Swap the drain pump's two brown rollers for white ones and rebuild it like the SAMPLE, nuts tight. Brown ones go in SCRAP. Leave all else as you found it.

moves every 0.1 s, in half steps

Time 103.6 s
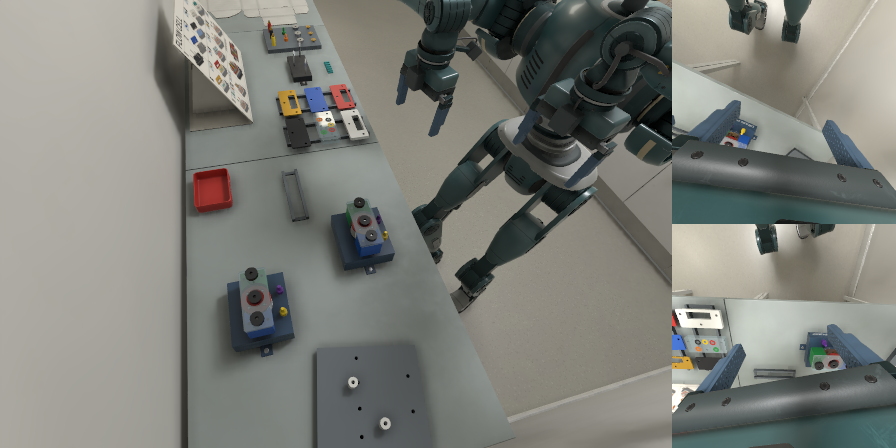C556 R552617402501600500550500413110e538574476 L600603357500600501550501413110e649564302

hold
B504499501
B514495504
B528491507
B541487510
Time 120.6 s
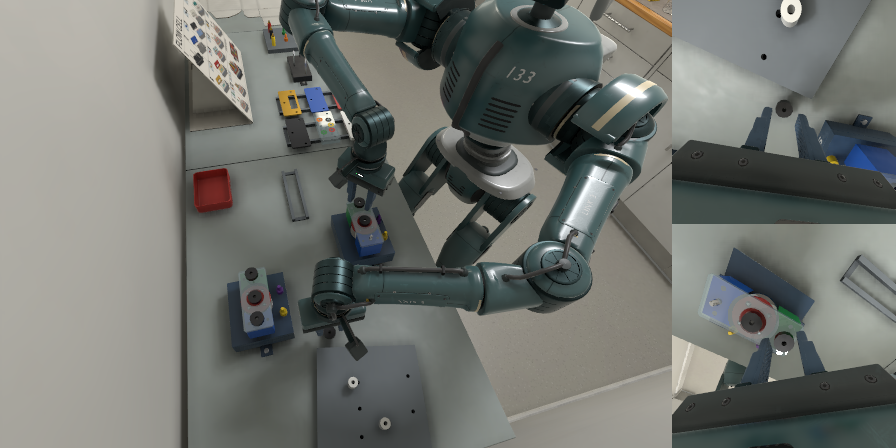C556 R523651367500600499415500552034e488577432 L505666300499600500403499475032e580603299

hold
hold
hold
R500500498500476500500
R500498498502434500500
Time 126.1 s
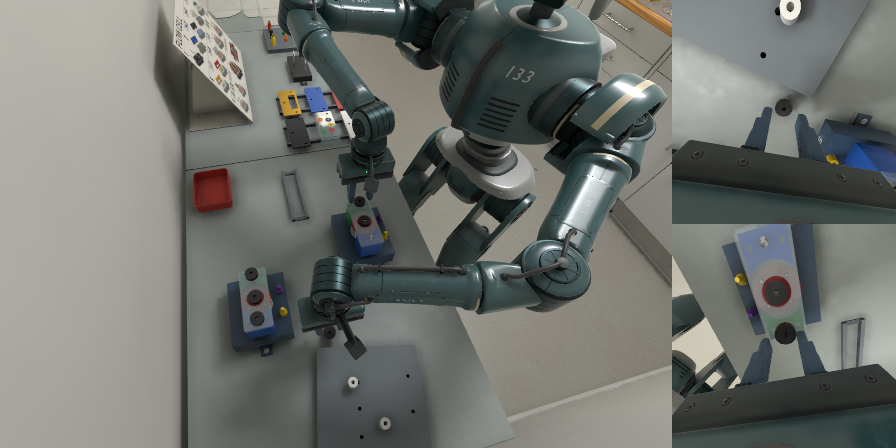C556 R523651369500600500403500475034e487578435 L505666300499600500403499475032e580603300

R497502474
R492500492
hold
hold
hold
hold
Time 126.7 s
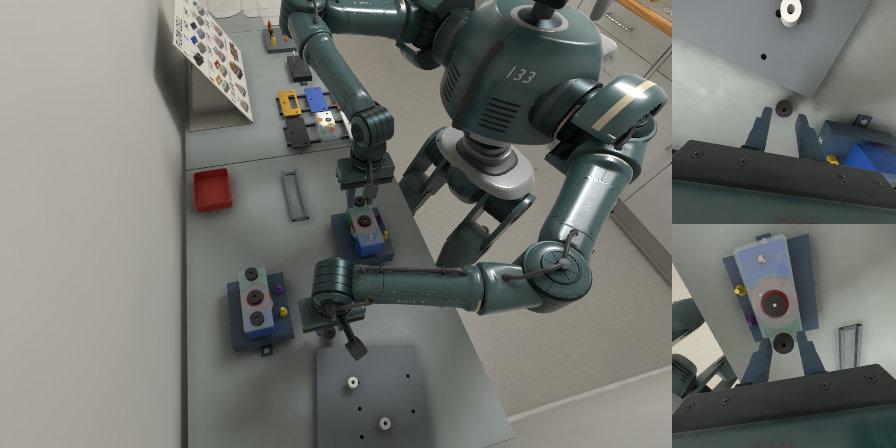C556 R523651367500600500403500476034e488579433 L505666300499600500403499475032e580603299

R500500500500500500466
hold
hold
hold
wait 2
R500496500
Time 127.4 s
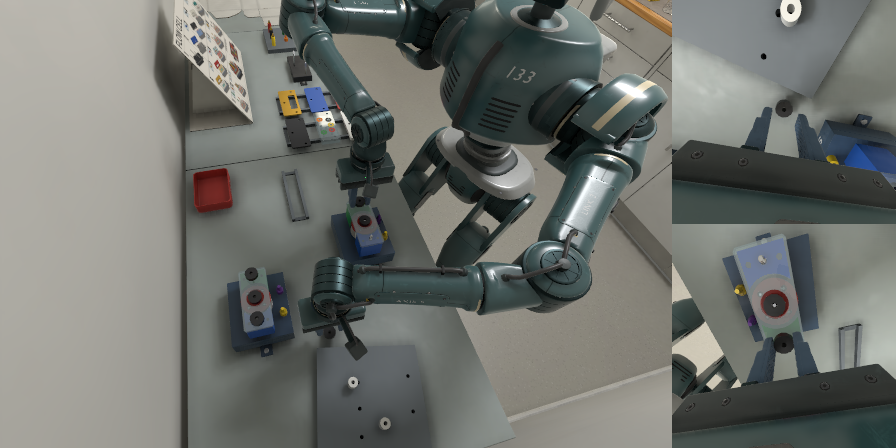C556 R523651367500600500403500476025e488579433 L505666300499600500403499475032e580603299

R502486500e502486502
R502484500498498500500
R502490500
hold
hold
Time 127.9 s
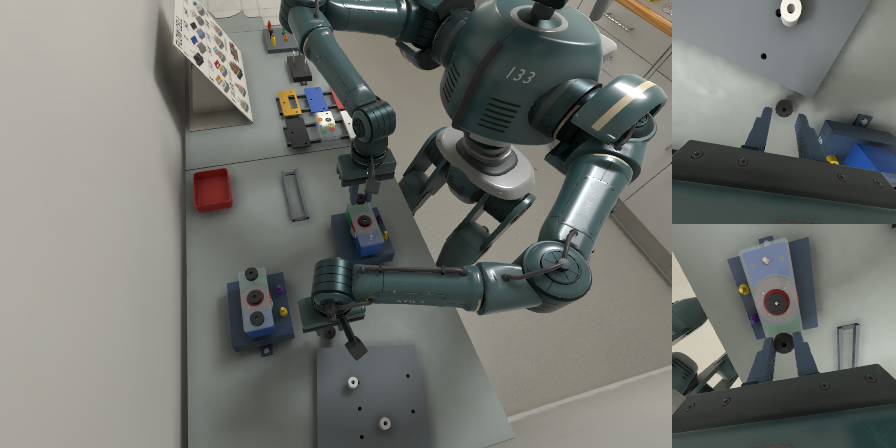C556 R523648367500600499403499475025e488577433 L505666300499600500403499475032e580603299

hold
R498486502 L506490512500500500532
R496472506 L509476528
R485472522 L516458553
R471486543 L524444573
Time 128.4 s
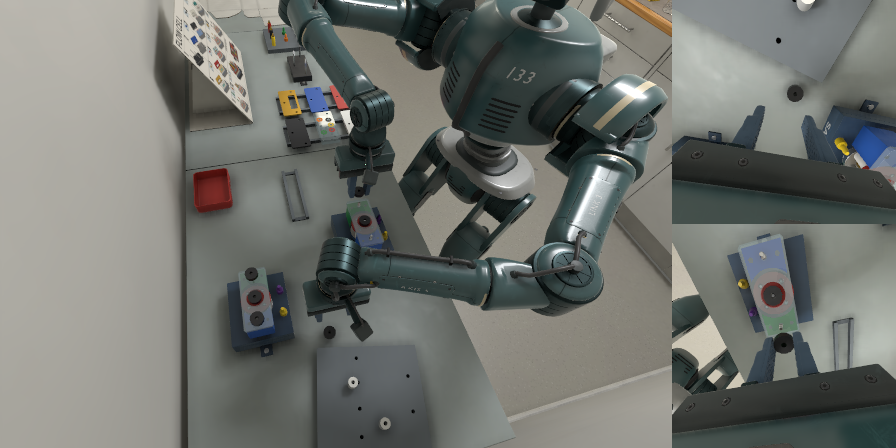C556 R521644370500600499403499475025e488575436 L507660308499600500403499475055e582601298

R456508565 L529434583
R445530580 L529432589
R443548584 L531438593e496470500
R445556580502500498500 L533450597e492472504
R447558578 L535466601
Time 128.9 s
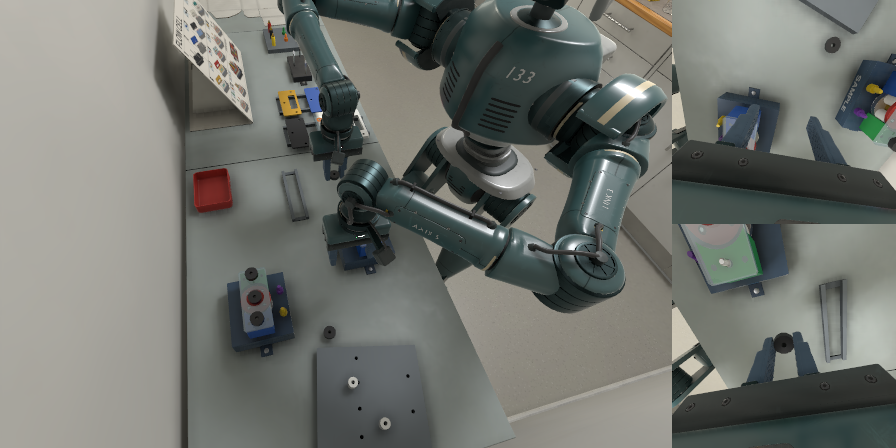C556 R507654390501600499403500475025e484580459 L516645332499600500403499475064e583594297

R447558578e505526584 L535480605
R448560576e509524582 L535490605
R452560570e512524570 L533498597
R466562549 L524520571
R483562525 L515544542
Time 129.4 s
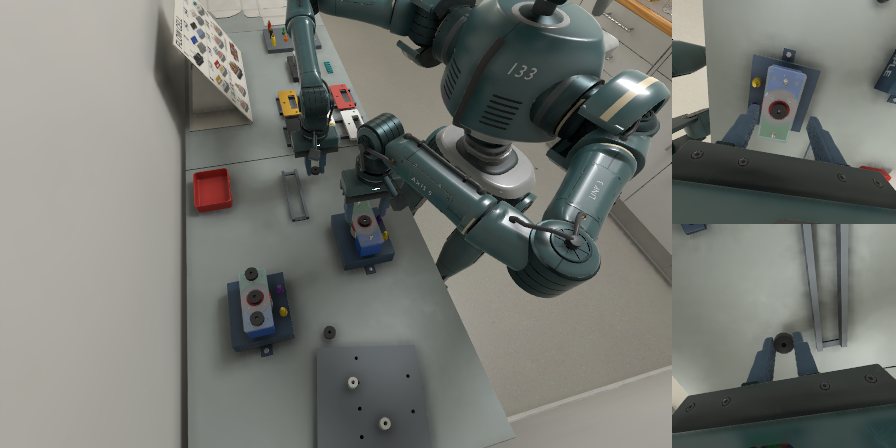C556 R495670407501600499403500475025e486587477 L523646355500600500403500475064e576593301

R494548508 L507552518
R498530502 L502542506
L500524500
R500506500
hold
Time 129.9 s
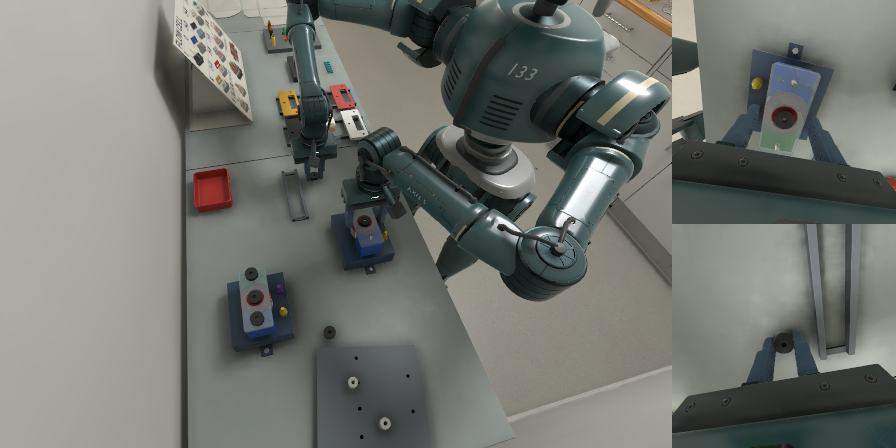C556 R495675407500600499403500475025e486590477 L524653356500600500403500475064e576598302

L498500500
R500506500500500500510 L498500500500500500460
L498500500500500500460
R500506500 L498500500500500500460
L500500500500500500490
R502498500 L500496500500500500490
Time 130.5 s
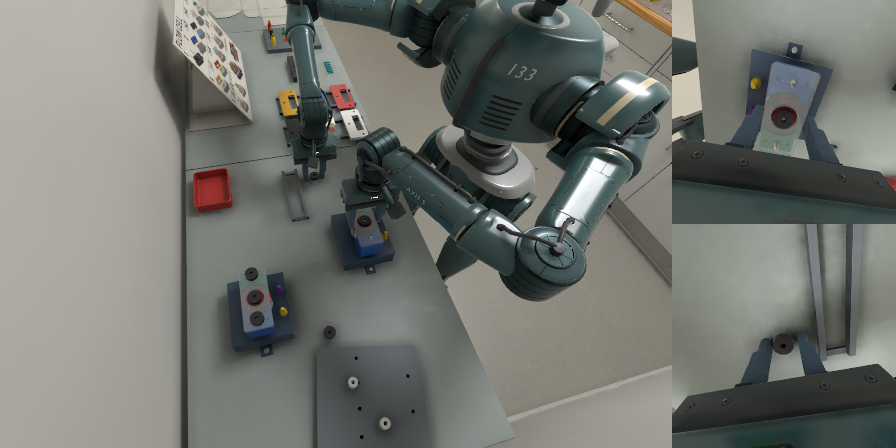C556 R494675407500600499403500475034e486591477 L524653356500600500403500475053e576598302

R502486500 L500484500500498500490
R502466498500502500500 L500468498
R506444486500506500500 L502454492
R515430472500510500500 L509448480
R530430449500520500500 L521464455
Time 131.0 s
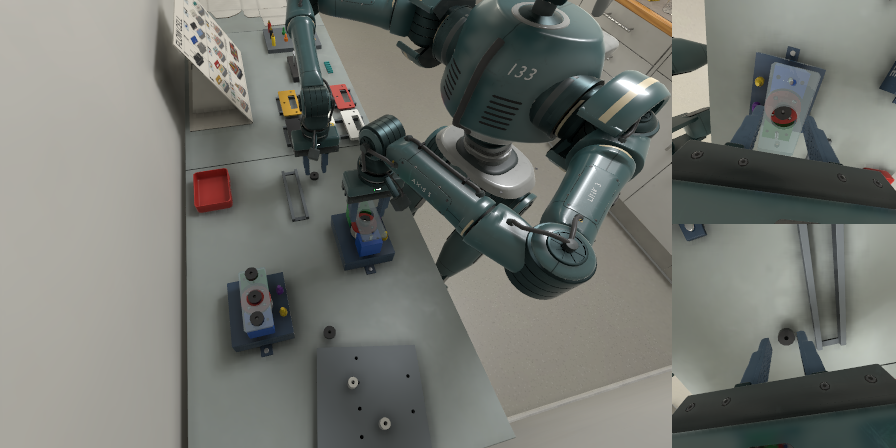C556 R496665405500600499402500478035e486587477 L524644355500600500403500474052e577594301

R542438429500530500500e488466428 L536486431
R549442418500534500500 L545500413e576498452
R549444414500534500500 L549506406e588500453
R549446414500534500500 L547516405e589502459
R551454414498536500500 L545532411
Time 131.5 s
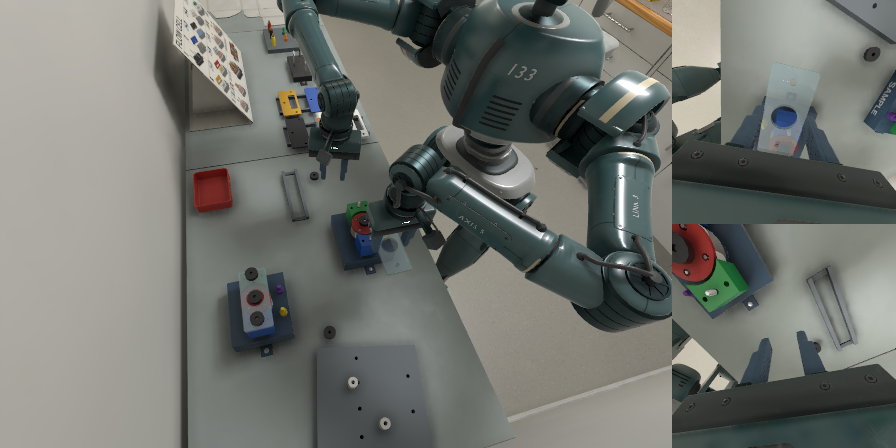C556 R508649384500600499400500507035e484578454 L536644333499600500403499474052e597594289

R553464410498536500500 L540556425
R555476408500534500500 L534576439
R553486408500532498500 L526590451
R549496416498530500500 L519594459
R536520439498524500500 L513584474
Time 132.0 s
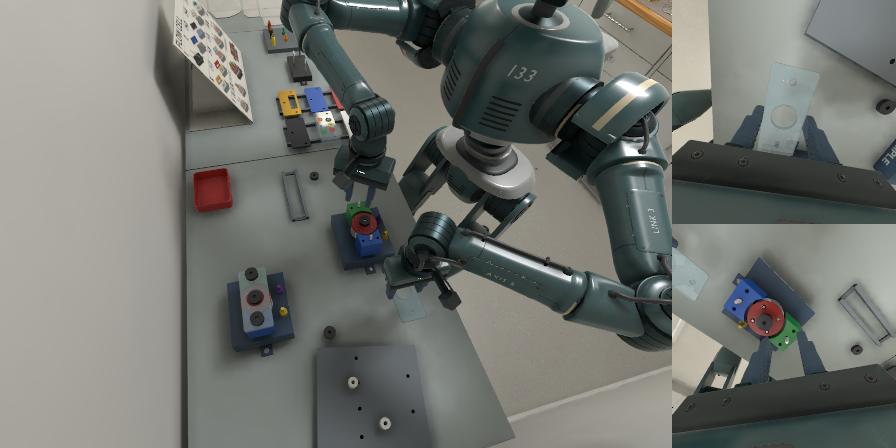C556 R523643361500600499407500537035e490575429 L544664317500600500403500474052e612602286

R523540463498514500500 L506568488
R509548484 L502546496
R502542496500502500500 L500528500
R500524500 L500512502
R500508500
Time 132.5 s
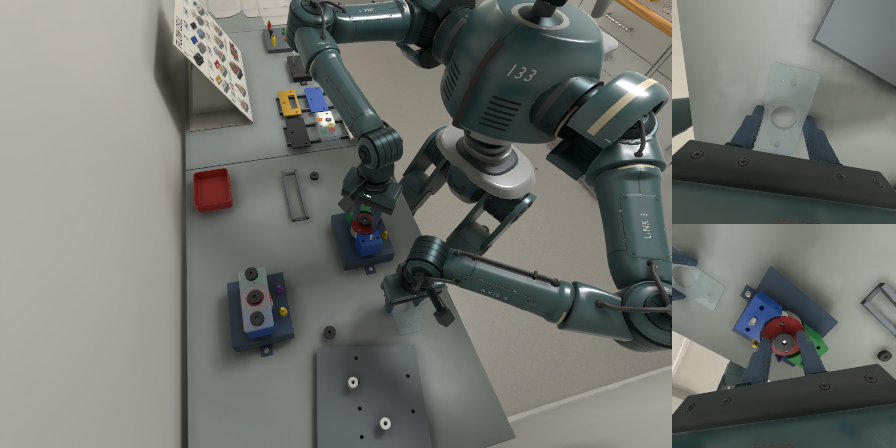C556 R526653356500600499410500544035e492580422 L545675315500600500403500474052e613606286

hold
hold
R500500500500500500466 L500504500500500500510
hold
L500502500
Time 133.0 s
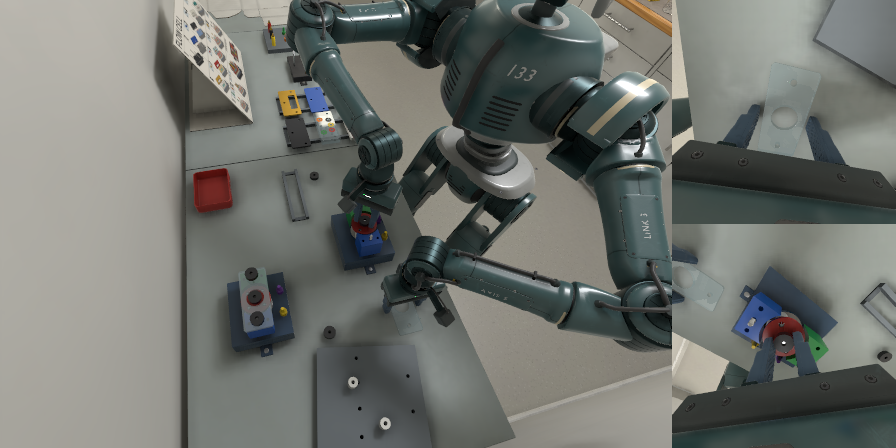C556 R526653356500600499410500544025e492580422 L545675315500600500403500474062e613607286

hold
hold
hold
R500500500500474500500 L500494500
R500500500500432500500 L500482500e500486498
R498500500500402500500 L500472500e498482498
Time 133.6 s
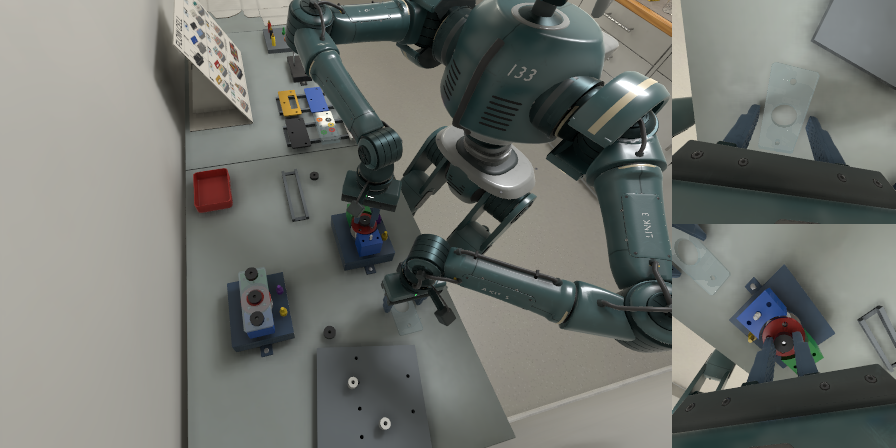C556 R526653356500600499401500514024e492581422 L545673315499600500403499474062e613606286

R498500500500392500500 L500468500
R500500500502390500500 L500476500
R500500500502390500500 L500488500
R500500500502414500500
R500500500500456500500
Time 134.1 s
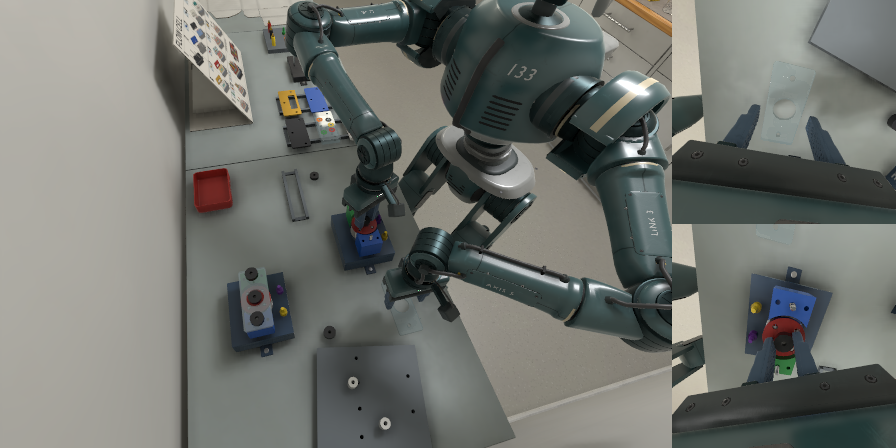C556 R526653356500600499426500433024e491583423 L545669315500600500403500474062e613603286

hold
R500500500500498500500
hold
hold
R500500500500500500510
hold
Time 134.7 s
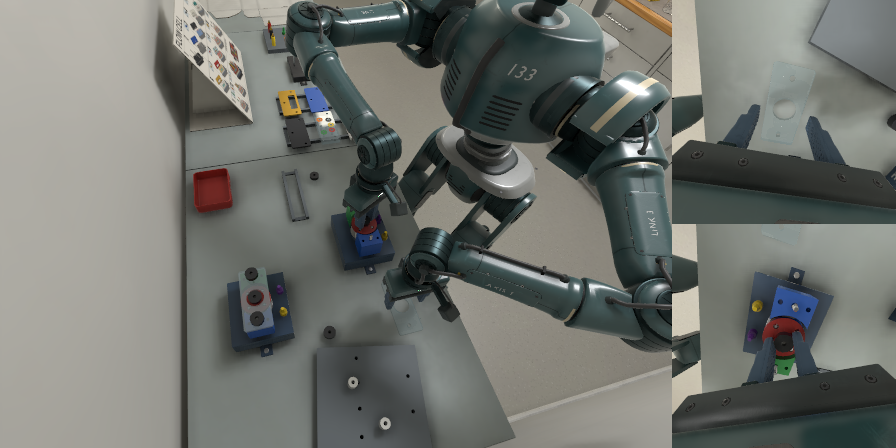C556 R526653356500600499427499432028e491583423 L545669315500600500403500474062e613603286

hold
hold
R510500496500502500500
R530500487500506500500
R544500491500508500500
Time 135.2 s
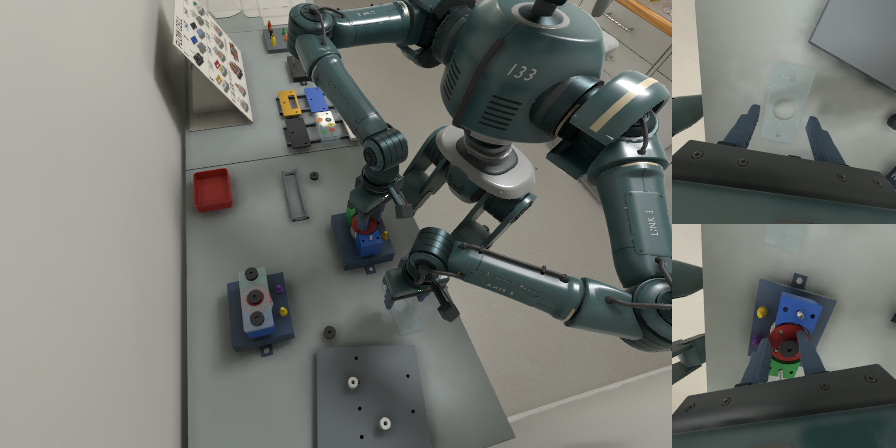C556 R529653354500600498425499434035e492583421 L545669315500600500403500474062e613603286

R548500512500508500500
R537500535502506498500e498490506
R507500546502508500500e489488524
R479500545502510500500
R459500541502510502500 L498500500
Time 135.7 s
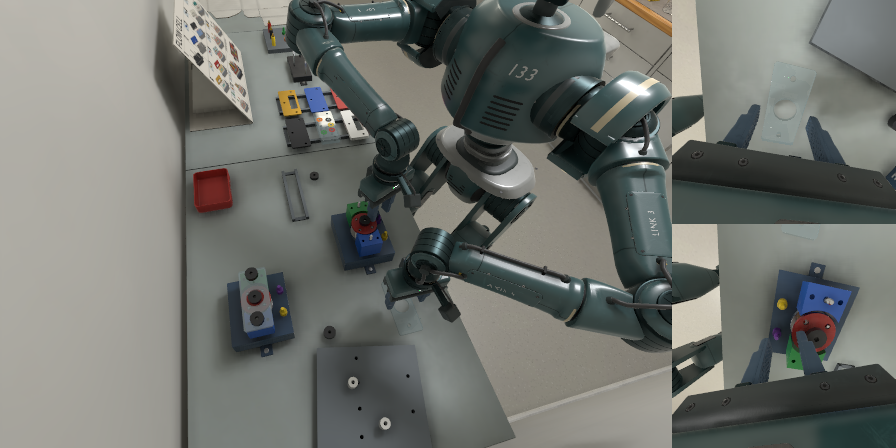C556 R533653363501600499421500438034e491581423 L545669315500600500403500474062e613603286

R455502519500508500500
R452502492500508502500
R463502467500510502500
R491502454500508500500
R518500449498508500500
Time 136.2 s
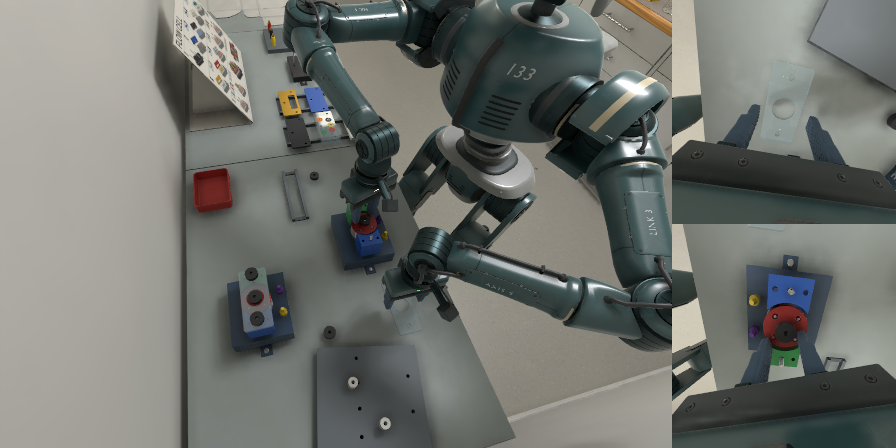C556 R525653358500600499417500445034e490582425 L544669315500600500403500474062e613603286

R537500455500506500500
R543500475500506500500
R550500502498506498500
R541502529500508498500
R515502544500508498500
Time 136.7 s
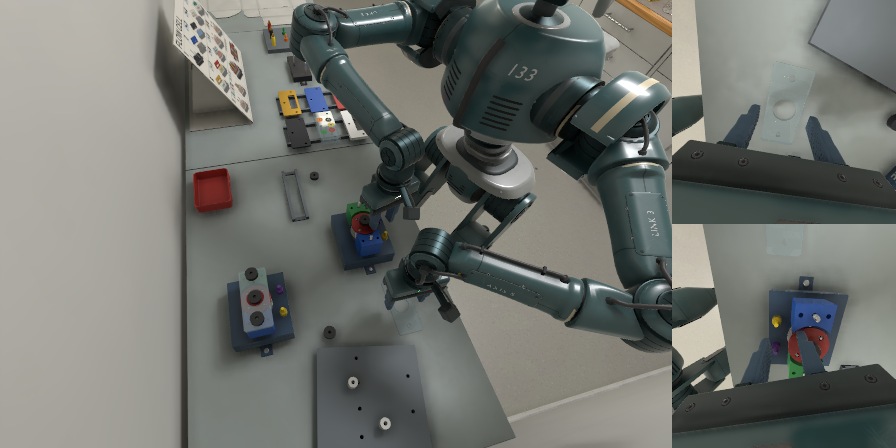C556 R536653356500600498414499450034e494582418 L545669315499600500403500474062e613603286

R486502548502508498500
R469502545502510500500
R459502525502508500500
R452502498502508502500
R459502473500510502500
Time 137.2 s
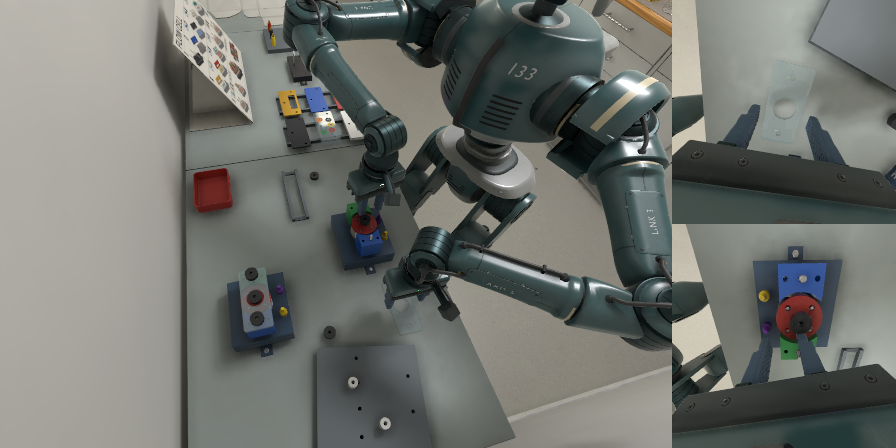C556 R528653363500600500410500456034e490581427 L545668315500600500403500474062e613603286

R481502455500508500500
R508502446498506500500e519498459
R530502449498506500500
R537500469498508500500
R548500494498506498500
